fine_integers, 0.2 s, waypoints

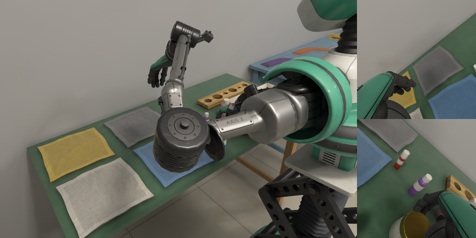R 425 -5 47, 0 0 -100, 100 0 0, 73, tips 15 2 124, 24 91 125, 7 91 125, -10 40 67, -21 39 59. L 427 289 331, 0 0 -100, -100 0 0, 96, tips 15 12 123, 21 -106 124, 4 -106 125, -13 -107 122, -28 -104 102. Base. Camera -214 737 694, 68 -51 -53, -62 -79 -4
42481,-501,4698,22237,22153,24,7345,1512,245,12431,2365,9115,12546,650,9065,12528,-1001,4017,6654,-2098,3905,5934,42723,28902,33069,-22182,22198,44,9600,1509,1201,12308,2107,-10568,12423,400,-10622,12529,-1252,-10688,12155,-2813,-10439,10221,0,0,0

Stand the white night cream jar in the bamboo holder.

42495,-494,4665,22235,22155,22,6394,1510,709,12430,2366,8641,12547,651,8607,12528,-1005,3993,6592,-2144,3899,5895,42722,28893,33078,-22179,22197,42,9600,1509,1201,12308,2107,-10568,12423,400,-10622,12529,-1252,-10688,12155,-2813,-10439,10221,-4,-18,-2
